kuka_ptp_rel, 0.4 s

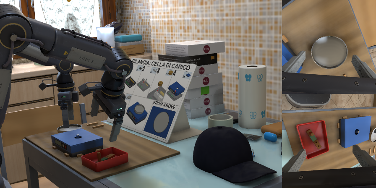R joints 4 14 -1 97 9 70 -8, 434 -199 134, 0 48 -88, 0 88 48, 110. L joints -19 30 -12 92 -15 63 -18, 488 174 63, 0 0 -100, 56 83 0, 110. Torso joints 380. Base. Camera -140 -1242 465, 56 81 -20, 82 -58 -5

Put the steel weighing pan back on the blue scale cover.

L: PTP_REL {A1 1.16, A2 2.21, A3 -0.14, A4 1.92, A5 -0.21, A6 -4.36, A7 0.06}
